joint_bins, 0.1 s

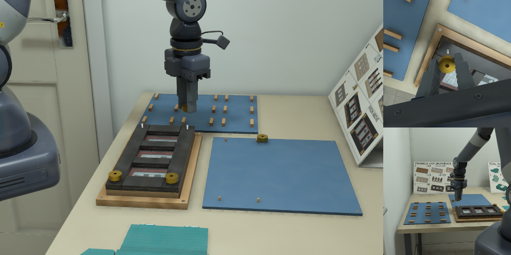R joints 9 34 97 0 49 -15, 465 -66 89, -1 0 -100, 9 -100 0, 24. Torso joints 492. Base. Camera -37 -962 480, 46 80 -40, 86 -50 -2

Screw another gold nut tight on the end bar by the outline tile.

128 130 129 128 125 128 51 128 128 128 128
